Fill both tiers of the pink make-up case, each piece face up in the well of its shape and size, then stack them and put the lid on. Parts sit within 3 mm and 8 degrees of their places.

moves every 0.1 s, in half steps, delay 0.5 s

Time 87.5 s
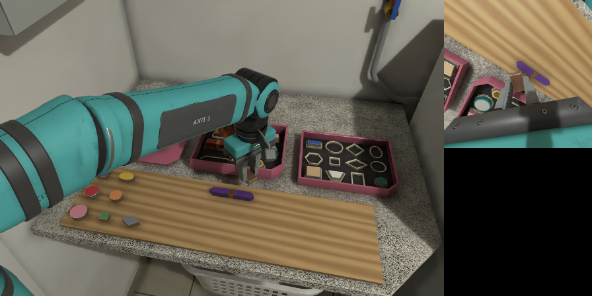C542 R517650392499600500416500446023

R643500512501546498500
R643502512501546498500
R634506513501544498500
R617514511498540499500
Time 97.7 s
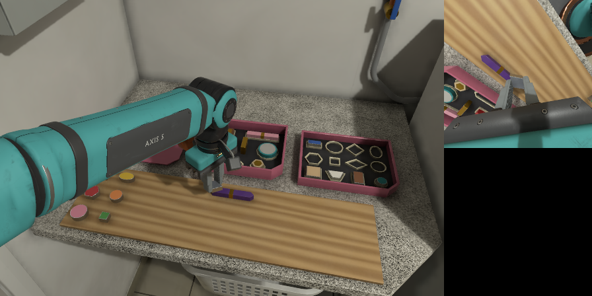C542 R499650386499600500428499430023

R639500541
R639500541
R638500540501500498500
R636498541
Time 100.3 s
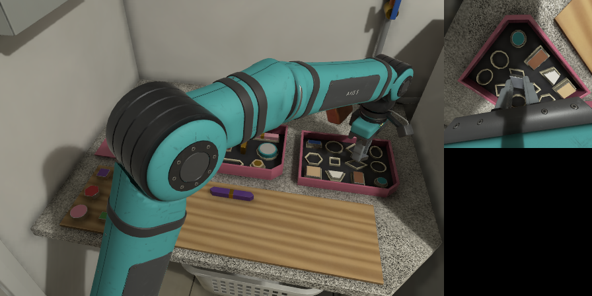C542 R589656412500600500429500430023

R497512497
R498510499
R498508499
R498506499
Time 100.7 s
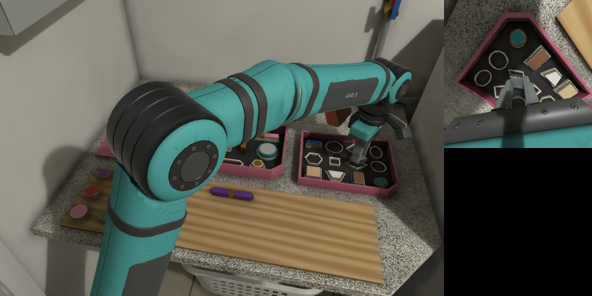C542 R588659412500600500429500430023

hold
hold
hold
hold
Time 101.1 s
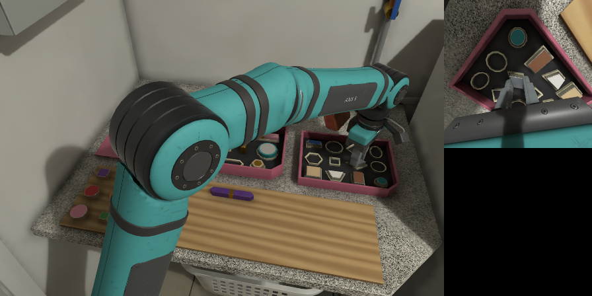C542 R588662412500600500429500430023

R498498499500498500510
R498498499500498500507
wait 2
R498486499
R498468499
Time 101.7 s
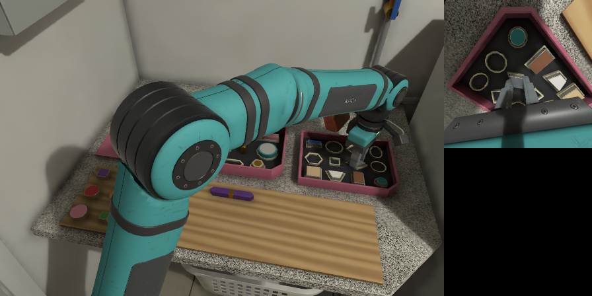C542 R588663412500600500429500430023

R486452498
R466442497501496498500
R430448495500492500500
R396460492500488500500
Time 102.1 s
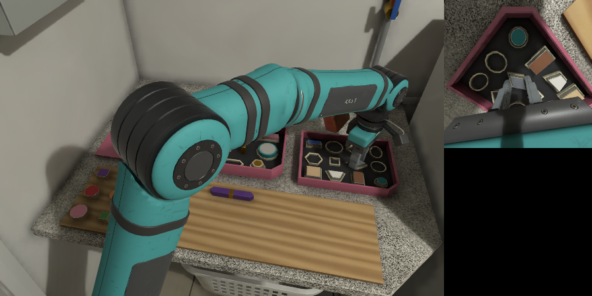C542 R588663412500600500429500429030

R370476491500486500507
R358488491500486500500
R355494491500486500500
R355498491500486500500
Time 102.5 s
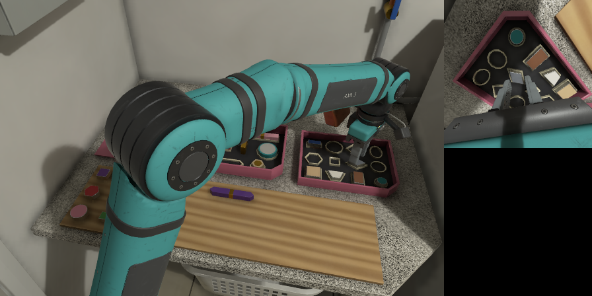C542 R585656412500600500430500428030

R355498491500486500500
R355498491502484501500
R353496490500484503500
R353496490500484503500
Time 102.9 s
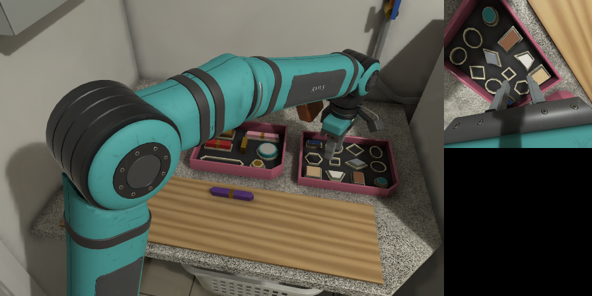C542 R564652411500600500436500423037

R355496491500486500500
R355498491500486500500
R355498491500486500500
R355498491500484503500
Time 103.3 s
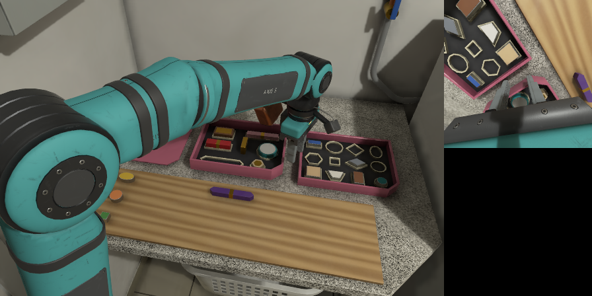C542 R540652410501600500443500418037

R355496491500484503500
R355496491500484503500
R355496491502486501500
R355498491502486501500
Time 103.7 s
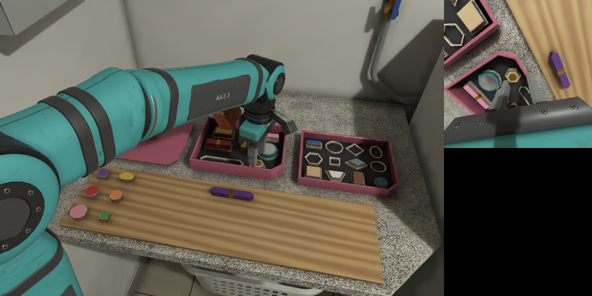C542 R515652408501600500451500413037

R355498491502486501500
R355498491500486503500
R355498491500486503500
R355498491500484503500
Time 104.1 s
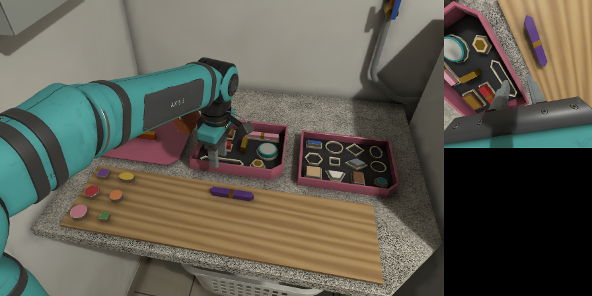C542 R490652407501600500459500409037

R362500492499484502500
R377506492499486502500
R405512494500490503500
R434518496502492501500
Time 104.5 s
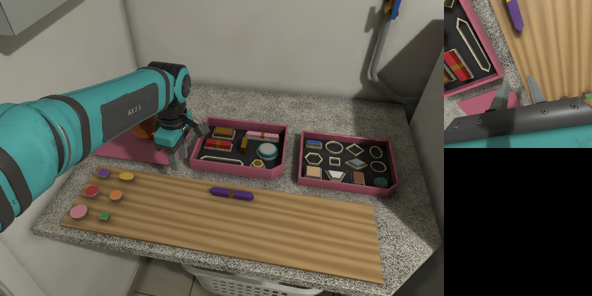C542 R466652406501600500467500406037

R462516499
hold
hold
hold
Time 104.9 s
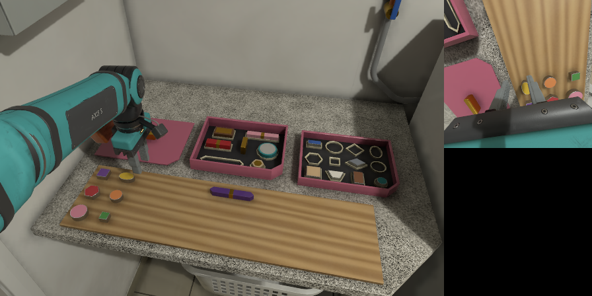C542 R443653404501600500475500403037

hold
hold
hold
R501500498
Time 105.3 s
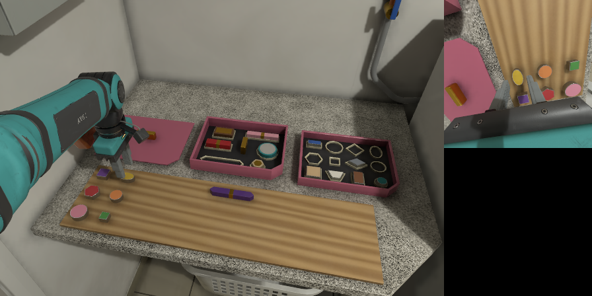C542 R436656404501600500478500403037

hold
hold
R501498498
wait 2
R498512499500502500500
R497528500499506502500
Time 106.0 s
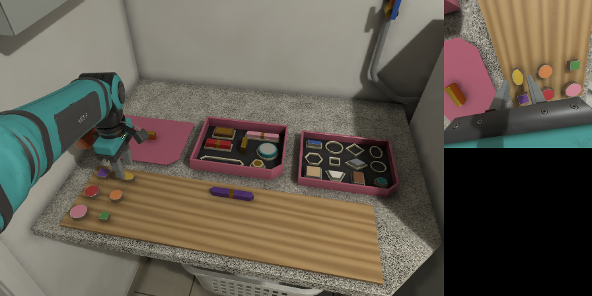C542 R437656404500600500478500403037

R497534500
R500530500
R500520497
R500512497
hold
R500500500
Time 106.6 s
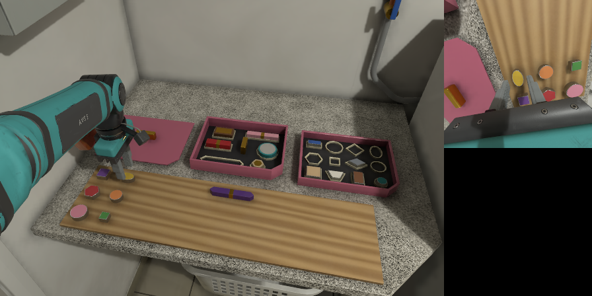C542 R436659404500600500476500403037

R500500500501500498479
hold
R500498497
hold
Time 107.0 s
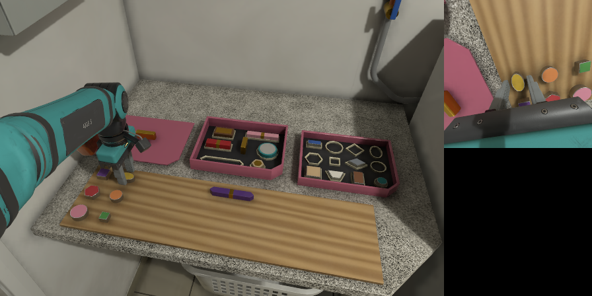C542 R436662404500600499475499403037

R500496497
R501482498
R503466500500502500500
R516446500500508500500
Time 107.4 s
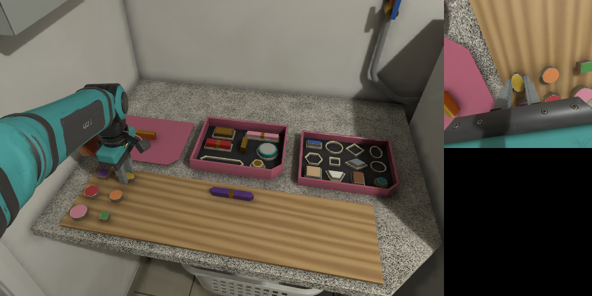C542 R436663405500600500475500403025

R536438502500514500500
R573444507500524500500
R607460511500530500500
R630478515500534500500
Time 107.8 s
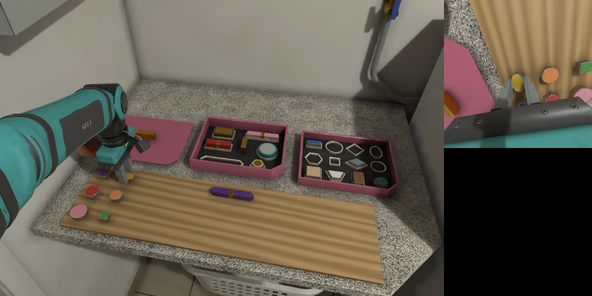C542 R436661404500600500475500403024

R639490514500534500500
R641496514500534497500
R641498514500536497500
R643500515500536497500
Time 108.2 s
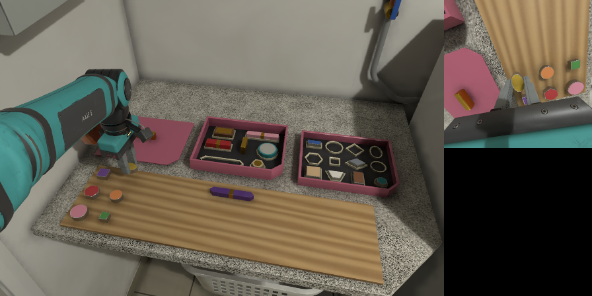C542 R444652405500600500466500406024

R643498515500536497500
R643500515500534497500
R641500514500534497500
R641500514500534497500
